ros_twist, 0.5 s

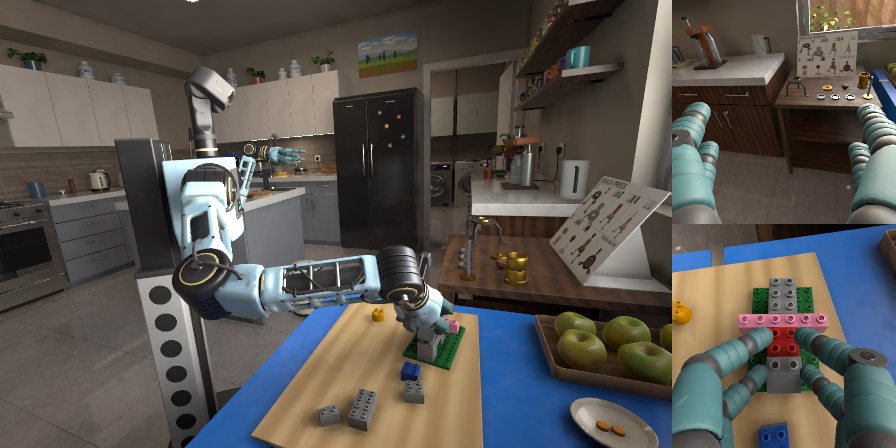R 488 -485 97, 53 47 -70, 67 -74 0, 15, tips 19 -16 131, 19 15 131, -19 21 133, -19 -21 133. L 377 421 424, 91 -38 -19, -40 -90 -14, 112, tips 19 66 131, 19 -66 131, -19 -66 131, -19 66 131. Base. Camera 180 -997 439, 23 95 -23, 97 -25 -6

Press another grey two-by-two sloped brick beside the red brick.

right_twist: {linear: {x: 0.001, y: 0.002, z: -0.016}, angular: {x: 0.00, y: 0.00, z: 0.00}}
right_gripper: {position: 0.016}
right_thumb: {thumb_x: 0.000, thumb_y: 0.000, thumb_z: 0.000}
right_index: {index_x: 0.000, index_y: 0.000, index_z: 0.000}
right_middle: {middle_x: 0.000, middle_y: -0.010, middle_z: -0.005}
right_ring: {ring_x: 0.000, ring_y: 0.009, ring_z: -0.006}
left_twist: {linear: {x: 0.000, y: 0.000, z: 0.000}, angular: {x: 0.00, y: 0.00, z: 0.00}}
left_gripper: {position: 0.112}
left_thumb: {thumb_x: 0.000, thumb_y: 0.000, thumb_z: 0.000}
left_index: {index_x: 0.000, index_y: 0.000, index_z: 0.000}
left_middle: {middle_x: 0.000, middle_y: 0.000, middle_z: 0.000}
left_ring: {ring_x: 0.000, ring_y: 0.000, ring_z: 0.000}
cmd_vel: {linear: {x: 0.000, y: 0.000}, angular: {z: 0.000}}
